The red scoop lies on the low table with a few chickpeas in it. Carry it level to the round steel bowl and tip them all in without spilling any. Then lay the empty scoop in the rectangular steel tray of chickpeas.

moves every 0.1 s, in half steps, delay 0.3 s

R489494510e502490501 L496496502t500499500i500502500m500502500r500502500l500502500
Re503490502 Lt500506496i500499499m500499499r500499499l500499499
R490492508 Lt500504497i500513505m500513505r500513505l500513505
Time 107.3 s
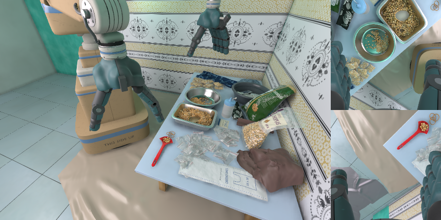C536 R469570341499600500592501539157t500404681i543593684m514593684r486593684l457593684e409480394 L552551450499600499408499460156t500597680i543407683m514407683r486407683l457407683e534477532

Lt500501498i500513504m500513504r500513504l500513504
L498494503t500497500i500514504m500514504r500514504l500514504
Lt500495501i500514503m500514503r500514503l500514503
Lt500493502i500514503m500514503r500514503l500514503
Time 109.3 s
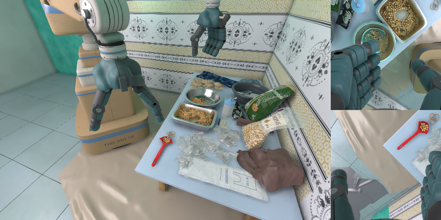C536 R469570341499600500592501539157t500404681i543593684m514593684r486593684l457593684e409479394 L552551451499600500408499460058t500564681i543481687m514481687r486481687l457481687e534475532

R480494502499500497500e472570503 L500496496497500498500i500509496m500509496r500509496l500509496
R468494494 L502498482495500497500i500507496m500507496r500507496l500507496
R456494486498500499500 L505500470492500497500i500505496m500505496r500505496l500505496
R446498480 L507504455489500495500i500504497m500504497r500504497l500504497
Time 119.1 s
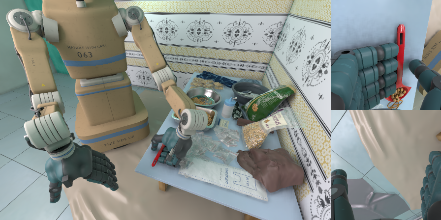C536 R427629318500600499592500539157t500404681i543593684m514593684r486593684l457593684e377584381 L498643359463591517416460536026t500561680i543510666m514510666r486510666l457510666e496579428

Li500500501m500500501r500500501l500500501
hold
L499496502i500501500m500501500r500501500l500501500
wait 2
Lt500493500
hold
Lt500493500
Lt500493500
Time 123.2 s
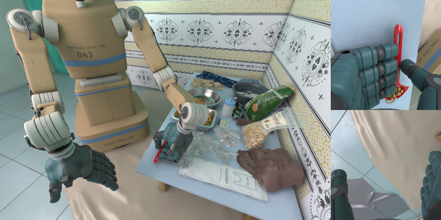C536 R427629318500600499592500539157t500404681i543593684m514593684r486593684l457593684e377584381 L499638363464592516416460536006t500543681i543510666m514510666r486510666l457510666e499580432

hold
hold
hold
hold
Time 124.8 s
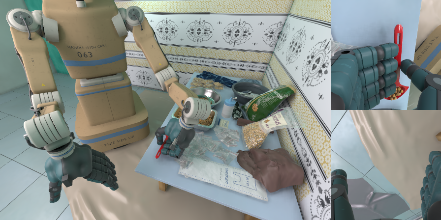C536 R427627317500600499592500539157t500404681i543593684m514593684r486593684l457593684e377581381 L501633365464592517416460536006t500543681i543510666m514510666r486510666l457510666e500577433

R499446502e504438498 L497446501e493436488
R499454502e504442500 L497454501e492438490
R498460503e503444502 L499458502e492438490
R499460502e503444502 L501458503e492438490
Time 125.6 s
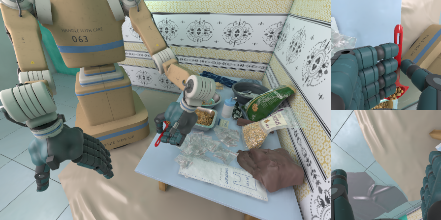C536 R427606317501600498592500539157t500404681i543593684m514593684r486593684l457593684e377557383 L501613364464592516416461537006t500543681i543510666m514510666r486510666l457510666e497553433

R497458501e504440498 L498456503e491432487
R496458502e504440498 L498458503e491432487
R498460503e506438499 L497458505e491430487
R498462503e506436499 L496458507500500500500e491426485
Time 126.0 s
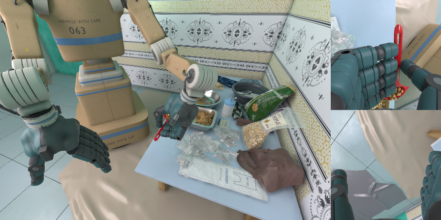C536 R427598317501600498592500539157t500404681i543593684m514593684r486593684l457593684e377546384 L501605364464592516416461537006t500543681i543510666m514510666r486510666l457510666e496541432

R498466503e506434499 L496464507e490422482
R498478503500500500500e507446497 L497476505500500500500e491432480
L497490505e495458482
Le497482486
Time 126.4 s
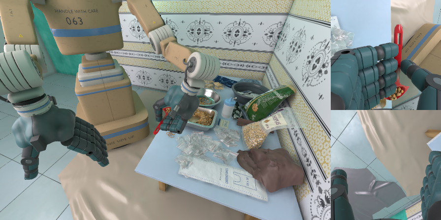C536 R427590317501600498592500539157t500404681i543593684m514593684r486593684l457593684e378534385 L501597365464592516416460537006t500543681i543510666m514510666r486510666l457510666e494528432

hold
R498492503500500500500
hold
L497494505
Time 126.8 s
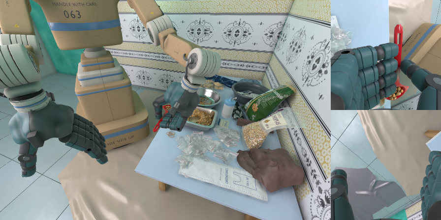C536 R427590317500600499592500539157t500404681i543593684m514593684r486593684l457593684e378532386 L501596365464592517416460536006t500543681i543510666m514510666r486510666l457510666e494525431

L499494509
L501494513
L509494520
L514494526
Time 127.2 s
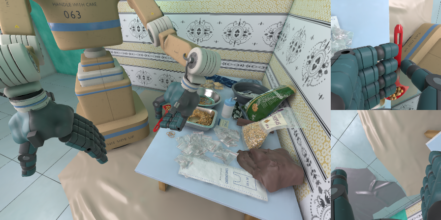C536 R427589318500600499592500539157t500404681i543593684m514593684r486593684l457593684e378532386 L501596365464592517416460537006t500543681i543510666m514510666r486510666l457510666e494526432

L522494536
R497496501 L528494546498500499500
L533494556
L537496564498500499500
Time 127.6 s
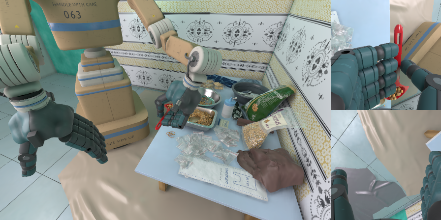C536 R427589318500600499592500539157t500404681i543593684m514593684r486593684l457593684e378532386 L504596369464592516416460537006t500543681i543510666m514510666r486510666l457510666e497529437

L545496571499500497500
L551498580
L554500582498498499500
L553504584498498499500
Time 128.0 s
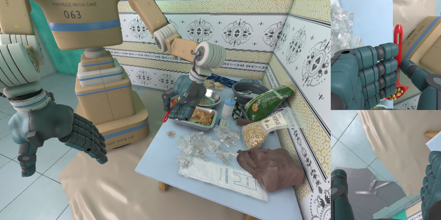C536 R427589317500600499592500539157t500404681i543593684m514593684r486593684l457593684e378532385 L512596381465593515415462537006t500543681i543510666m514510666r486510666l457510666e503537451

L553506584499500497500
L554508582
L554510582498500499500
L553512581498500499500
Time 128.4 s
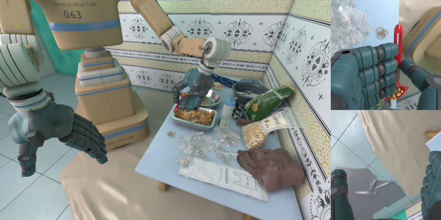C536 R427589317500600499592500539157t500404681i543593684m514593684r486593684l457593684e378531385 L524597399467593513414464537006t500543681i543510666m514510666r486510666l457510666e511540468

L553512584499500497500
L553512584499500497500
L552512583499500497500
L551512580499500497500
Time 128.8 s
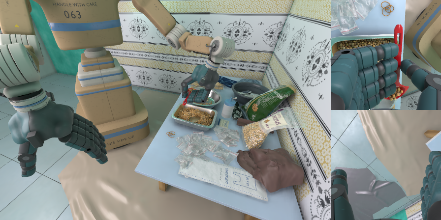C536 R427589318500600499592500539157t500404681i543593684m514593684r486593684l457593684e378531385 L536601417468594512414466538006t500543681i543510666m514510666r486510666l457510666e518539484

L548512573498500496500
L545510567
L537506557499500497500
L530502550499500497500
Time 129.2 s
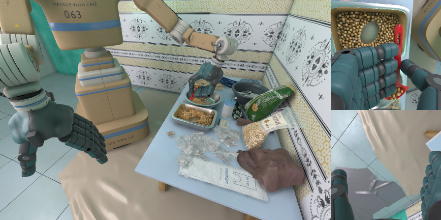C536 R427589317500600499592500539157t500404681i543593684m514593684r486593684l457593684e378531385 L548604434469595511413468538006t500543681i543510666m514510666r486510666l457510666e523534499

L524502541
L520500532
L513498520
L506496513
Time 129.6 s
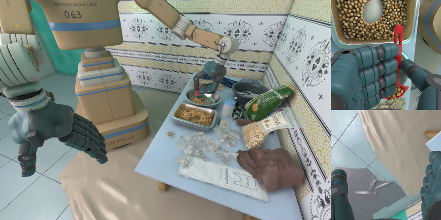C536 R427589317500600499592500539157t500404681i543593684m514593684r486593684l457593684e378531385 L556607446471595510413469538006t500543681i543510666m514510666r486510666l457510666e525531506

L500496507
L498496503499500497500
hold
hold
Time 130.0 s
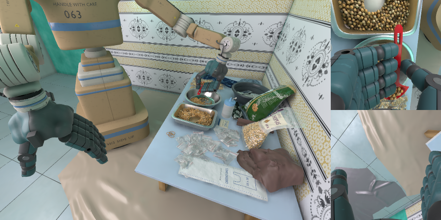C536 R427589317500600499592500539157t500404681i543593684m514593684r486593684l457593684e378531385 L559607450471595510413469538006t500543681i543510666m514510666r486510666l457510666e526529508

L500498500498500499500
L500504500498500496500
L499514502494502491500
L497522501492504486500
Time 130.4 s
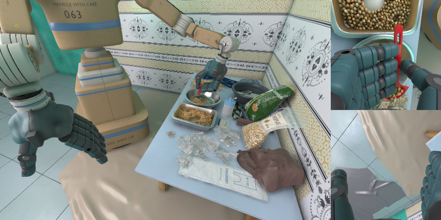C536 R427589317500600499592500539157t500404681i543593684m514593684r486593684l457593684e378531385 L559607450472595509413470538006t500543681i543510666m514510666r486510666l457510666e526529508

L497530501489506481500
L496532500483508478500
L494532501483510475500
L494528501481512474500
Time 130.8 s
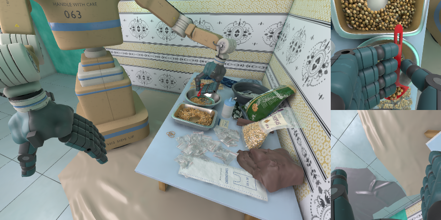C536 R427589317500600499592500539157t500404681i543593684m514593684r486593684l457593684e378531385 L559612450479598506411479541006t500543681i543510666m514510666r486510666l457510666e523532514

L492520502478512474500
L488514504478512474500
L488506504478514474500
L488500504477514476500
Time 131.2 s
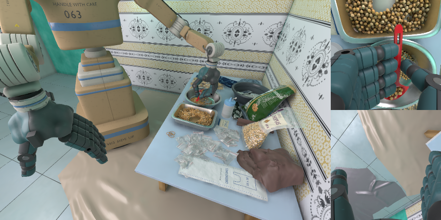C536 R427589317500600499592500539157t500404681i543593684m514593684r486593684l457593684e378531385 L559620449498600493413501549006t500543681i543510666m514510666r486510666l457510666e518534526

L488496507476514478500
L487492509476514478500
L485488509475514477500
L485484509473514478500
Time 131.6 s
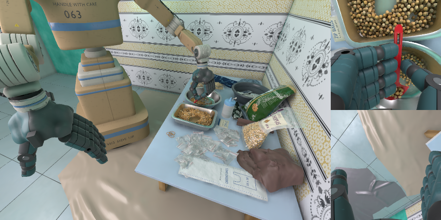C536 R427589317500600499592500539157t500404681i543593684m514593684r486593684l457593684e378531385 L557621450515596477421526555006t500543681i543510666m514510666r486510666l457510666e512532539

L485482509471512482500
L485482509470510483500
L484482511469508485500
L485480512466506486500
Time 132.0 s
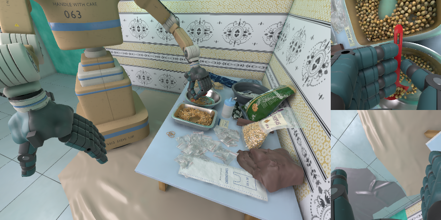C536 R427589318500600499592500539157t500404681i543593684m514593684r486593684l457593684e378531385 L554619451527586457433549556006t500543681i543510666m514510666r486510666l457510666e505528552

L488480516465504487500
L489480517466500490500
L492478516467496493500
L494478517465494495500
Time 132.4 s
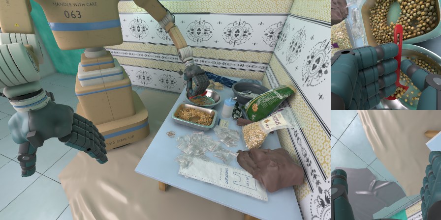C536 R427589318500600499592500539157t500404681i543593684m514593684r486593684l457593684e378531385 L551616453533570437442568545006t500543681i543510666m514510666r486510666l457510666e497526561

L495482518465490495500
L498484518465488495500
L499484516466488497500
L499486516468488498500
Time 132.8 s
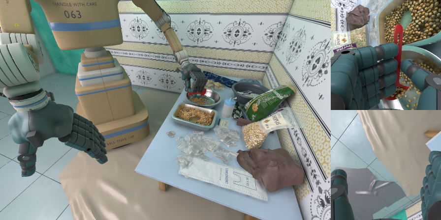C536 R427589318500600499592500539157t500404681i543593684m514593684r486593684l457593684e378531385 L550612457538551423445580525006t500543681i543510666m514510666r486510666l457510666e489528565

L501488517468486498500
L501488517467484496500
L498490518468484494500
L498492518468484494500
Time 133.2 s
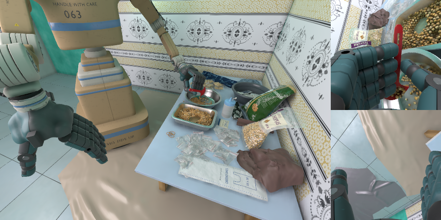C536 R427589318500600499592500539157t500404681i543593684m514593684r486593684l457593684e378531385 L551609461546530416445584500006t500543681i543510666m514510666r486510666l457510666e481534564

L498492518469484492500
L495492516470486488500
L490492515470486483500
L487492513472486480500
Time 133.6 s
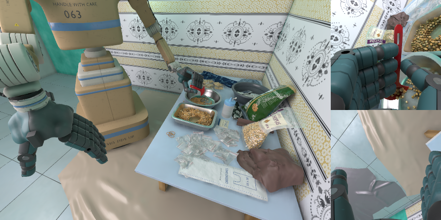C536 R427589318500600499592500539157t500404681i543593684m514593684r486593684l457593684e378531385 L551607465557508418450582473006t500543681i543510666m514510666r486510666l457510666e473542559

L485490509476488478500
L481486507477488476500
L479484503479486473500
L478480500482486472500
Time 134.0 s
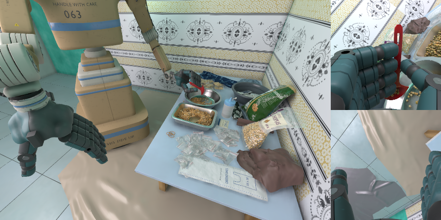C536 R427589317500600499592500539157t500404681i543593684m514593684r486593684l457593684e378531385 L549606468564483425464580452006t500543681i543510666m514510666r486510666l457510666e469551549

L477476499485486471500
L475470503486486470500
L477464502486488470500
L480456502486488470500
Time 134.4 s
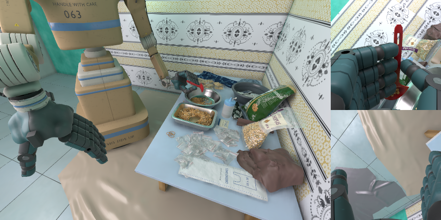C536 R427589317500600499592500539157t500404681i543593684m514593684r486593684l457593684e378531385 L544602469565461435485577438006t500543681i543510666m514510666r486510666l457510666e467558537

L486450496486490470500
R499496502 L493448493487492473500
L497452493489494476500
L497460498492496483500
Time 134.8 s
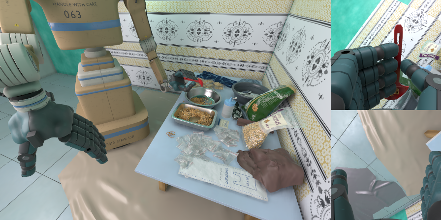C536 R427589317500600499592500539157t500404681i543593684m514593684r486593684l457593684e378531385 L539595469560441446508572431006t500543681i543510666m514510666r486510666l457510666e469561529

L498472499493498488500
L497480501495500492500
hold
hold
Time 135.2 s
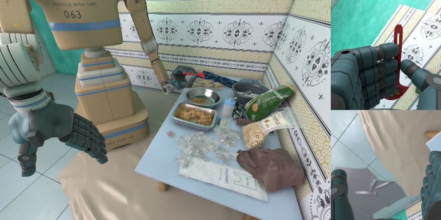C536 R427589317500600499592500539157t500404681i543593684m514593684r486593684l457593684e378531385 L538586468552429453521564427006t500543681i543510666m514510666r486510666l457510666e471561526

hold
hold
hold
hold
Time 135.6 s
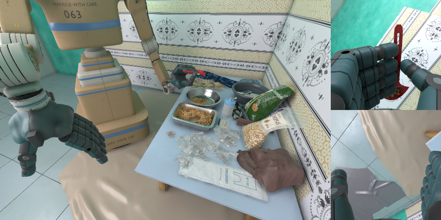C536 R427589318500600499592500539157t500404681i543593684m514593684r486593684l457593684e378531385 L538584468550427453523563426006t500543681i543510666m514511666r486510666l457510666e472561526

hold
hold
hold
hold
